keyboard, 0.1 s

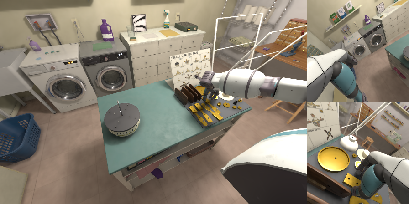R 433 637 658, 0 100 0, 91 0 42, 41, tips 21 27 153, 30 88 154, 6 89 154. L -591 127 59, 0 100 0, 42 0 -91, 119, tips 21 14 152, 30 -130 154, 6 -130 154. Base. Head -25 46. Camera 685, 0 72 69, 100 0 0

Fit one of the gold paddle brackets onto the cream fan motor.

R> f2
